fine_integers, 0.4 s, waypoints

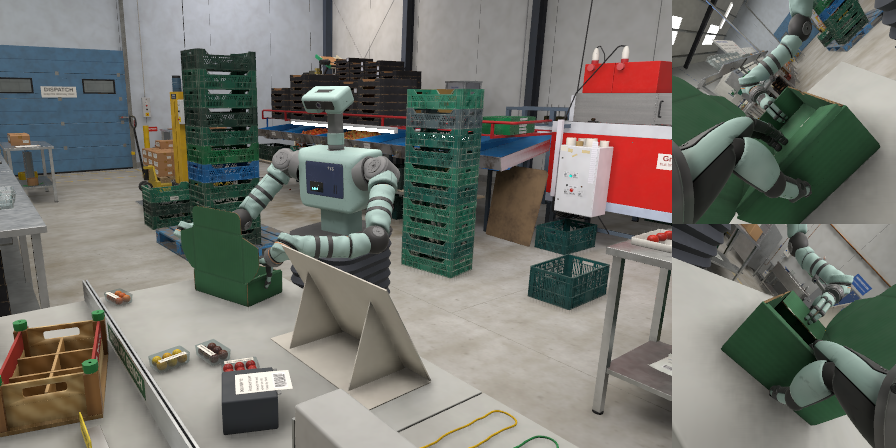R 501 -160 17, 0 20 -98, 2 98 20, 6, tips 12 31 103, 18 49 104, 3 50 104. L 492 69 63, 1 -26 -97, -4 96 -26, 55, tips 13 -6 105, 18 -73 105, 4 -74 106. Base. Camera 1588 1293 655, -75 -62 -24, -64 77 1
50117,-16002,1687,-262,-31240,-3236,555,1233,3133,10343,1752,4876,10434,331,5020,10435,49231,6886,6309,-654,31075,-4123,5486,1309,-604,10480,1764,-7321,10534,352,-7379,10568,0,0,0

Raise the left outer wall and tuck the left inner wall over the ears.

50135,-16001,1638,-271,-31252,-3311,0,1357,3968,10077,1745,4465,10316,350,4698,10300,48899,7057,5484,-900,31081,-4396,5176,1309,-1003,10480,1733,-7338,10540,351,-7393,10476,0,9,1
